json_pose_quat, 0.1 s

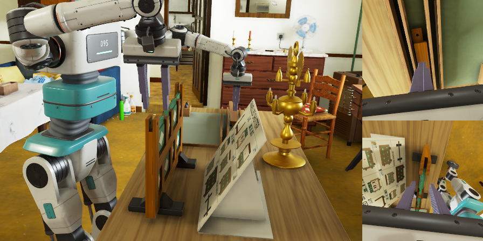R 515 -341 308, -6 29 -96, -97 -23 -1, 39. L 513 537 88, -3 12 -99, -96 -26 0, 0. Base. Camera 914 -1185 546, -35 89 -29, 93 37 3
{"right": {"position": [0.515, -0.341, 0.308], "rotation": [0.095, -0.776, 0.613, 0.115], "gripper": 0.039}, "left": {"position": [0.513, 0.537, 0.088], "rotation": [0.037, -0.793, 0.606, 0.049], "gripper": 0.000}, "base": [0.000, 0.000, 0.000]}

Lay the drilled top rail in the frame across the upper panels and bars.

{"right": {"position": [0.515, -0.341, 0.307]}, "left": {"position": [0.500, 0.591, 0.093], "rotation": [0.068, -0.790, 0.603, 0.088], "gripper": 0.040}}
